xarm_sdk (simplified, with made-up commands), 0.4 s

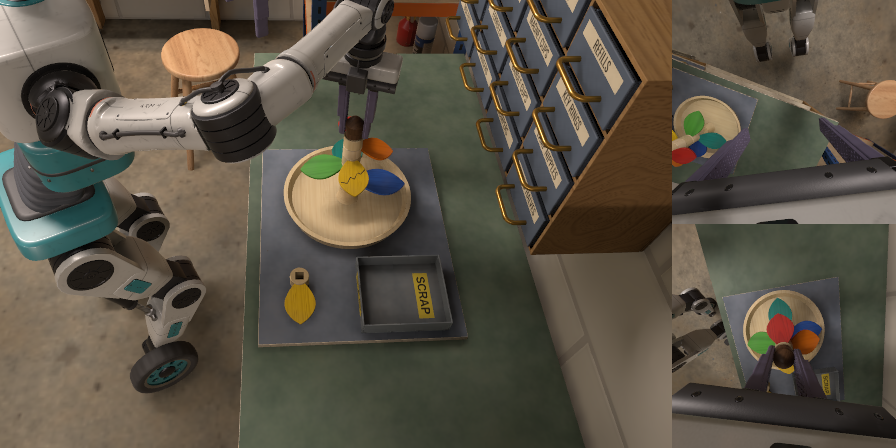R 492 -361 1037, 0 0 -100, 68 -73 0, 34. L 440 -28 1103, 0 0 -100, 0 100 0, 128. Camera 37 -935 1762, 34 46 -82, 84 -54 5
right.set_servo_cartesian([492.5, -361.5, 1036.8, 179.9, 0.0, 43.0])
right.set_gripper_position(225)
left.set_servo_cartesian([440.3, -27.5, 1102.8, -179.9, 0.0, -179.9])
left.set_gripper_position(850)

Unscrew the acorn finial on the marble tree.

right.set_servo_cartesian([492.0, -362.4, 1035.8, 179.9, 0.0, 93.8])
right.set_gripper_position(158)
left.set_servo_cartesian([440.1, -27.9, 1102.6, -180.0, 0.0, -179.9])
